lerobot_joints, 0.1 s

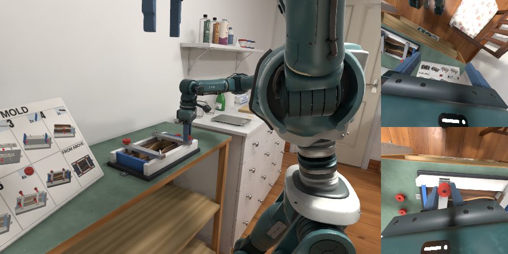R joints 69 50 -77 112 -103 91 -123, 417 -205 928, -1 1 -100, -4 100 1, 29. L joints -11 136 47 101 -38 103 -138, 332 252 1309, 0 0 -100, 0 100 0, 110. Torso joints 431. Base. Camera 125 728 1262, 28 -92 -28, -95 -30 4
{"right_j1.pos": 69.1, "right_j2.pos": 50.4, "right_j3.pos": -77.5, "right_j4.pos": 111.7, "right_j5.pos": -103.0, "right_j6.pos": 91.1, "right_j7.pos": -122.6, "right_grip.pos": 27, "left_j1.pos": -10.9, "left_j2.pos": 136.1, "left_j3.pos": 46.9, "left_j4.pos": 100.7, "left_j5.pos": -38.3, "left_j6.pos": 103.3, "left_j7.pos": -138.5, "left_grip.pos": 100, "t1.pos": 430.5, "forward.pos": 0.0, "left.pos": 0.0, "turn_left.pos": 0.0}

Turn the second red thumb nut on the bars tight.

{"right_j1.pos": 68.0, "right_j2.pos": 50.1, "right_j3.pos": -76.1, "right_j4.pos": 111.5, "right_j5.pos": -103.4, "right_j6.pos": 92.0, "right_j7.pos": -96.3, "right_grip.pos": 21, "left_j1.pos": -10.9, "left_j2.pos": 136.0, "left_j3.pos": 46.9, "left_j4.pos": 100.7, "left_j5.pos": -38.4, "left_j6.pos": 103.3, "left_j7.pos": -138.5, "left_grip.pos": 100, "t1.pos": 430.8, "forward.pos": 0.2, "left.pos": -0.1, "turn_left.pos": 0.0}
